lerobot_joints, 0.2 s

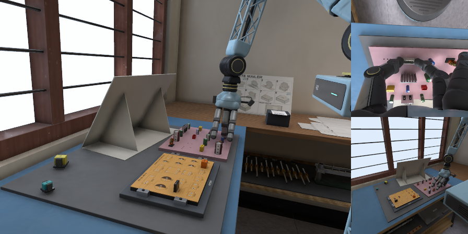R joints 42 42 22 135 -61 14 -56, 466 -145 47, 0 5 -100, -4 100 5, 25, tips 0 -26 176, 30 121 161, 0 22 177, -30 120 161. Torso joints 597. Base. Camera 346 827 330, 33 -92 -23, -94 -35 6
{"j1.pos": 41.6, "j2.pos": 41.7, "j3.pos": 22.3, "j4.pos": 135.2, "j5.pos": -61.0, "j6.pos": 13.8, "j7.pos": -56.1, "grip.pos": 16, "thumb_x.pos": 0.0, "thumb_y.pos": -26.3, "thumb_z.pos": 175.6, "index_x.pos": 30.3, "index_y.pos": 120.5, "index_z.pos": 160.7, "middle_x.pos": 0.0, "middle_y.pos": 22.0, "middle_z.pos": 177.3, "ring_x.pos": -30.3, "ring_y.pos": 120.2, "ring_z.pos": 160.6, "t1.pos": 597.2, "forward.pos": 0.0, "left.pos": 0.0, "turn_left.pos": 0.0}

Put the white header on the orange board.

{"j1.pos": 42.5, "j2.pos": 41.2, "j3.pos": 23.3, "j4.pos": 135.4, "j5.pos": -60.3, "j6.pos": 14.5, "j7.pos": -56.9, "grip.pos": 7, "thumb_x.pos": 0.0, "thumb_y.pos": -16.6, "thumb_z.pos": 172.9, "index_x.pos": 30.3, "index_y.pos": 112.5, "index_z.pos": 166.7, "middle_x.pos": 0.0, "middle_y.pos": 8.1, "middle_z.pos": 173.1, "ring_x.pos": -30.3, "ring_y.pos": 112.2, "ring_z.pos": 166.6, "t1.pos": 597.2, "forward.pos": 0.1, "left.pos": 0.0, "turn_left.pos": 0.0}
